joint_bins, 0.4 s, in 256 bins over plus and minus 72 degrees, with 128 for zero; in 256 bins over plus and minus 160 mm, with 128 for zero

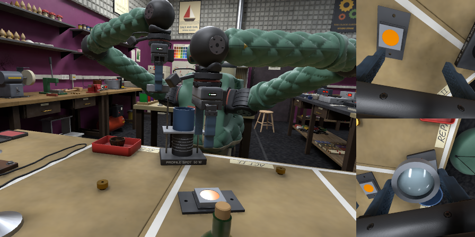R joints 118 19 -93 93 -64 95 -51, 714 83 247, 0 0 -100, -82 -57 0, 71. L joints 123 46 -115 97 112 -87 -10, 801 274 140, -1 0 -100, -82 -57 1, 96. Torso joints 459. Base. Camera 1277 449 280, -87 -45 -19, -47 88 4

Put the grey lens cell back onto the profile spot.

131 121 130 132 132 126 139 145 120 128 125 120 123 134 120 223 128 128 128 128
